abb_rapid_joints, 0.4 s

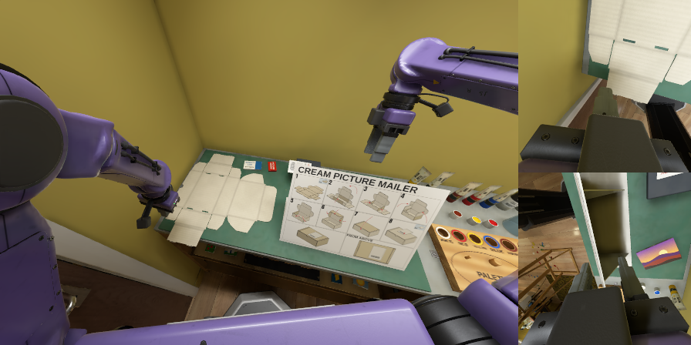R joints 157 44 20 90 3 -119 -16, 452 -353 1181, -30 10 -95, 90 -30 -31, 44. L joints 153 -14 -4 125 10 -29 -8, 431 285 981, 7 23 -97, -28 -93 -24, 0. Torso joints 805. Base. Head -5 50. Camera 134 -5 1516, 64 -6 -77, -9 -100 0
T_ROB_R: MoveAbsJ [157.5,44.0,20.4,90.4,2.8,-119.5,-16.4], vmax, fine, tool0;
T_ROB_R: g_MoveTo 43.7;
T_ROB_L: MoveAbsJ [153.3,-14.5,-3.6,125.0,9.8,-29.0,-7.8], vmax, fine, tool0;
T_ROB_L: g_MoveTo 0.0;
Set_torso [804.6];
Set_base [0.0,0.0,0.0];
Set_head [-5.0,50.0];

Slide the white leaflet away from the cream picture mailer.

T_ROB_R: MoveAbsJ [157.2,44.0,20.4,90.1,2.6,-119.4,-16.6], vmax, fine, tool0;
T_ROB_L: MoveAbsJ [152.8,-14.6,-3.7,124.3,9.8,-29.2,-7.7], vmax, fine, tool0;
T_ROB_L: g_MoveTo 0.2;
Set_base [-0.8,0.0,-0.1];
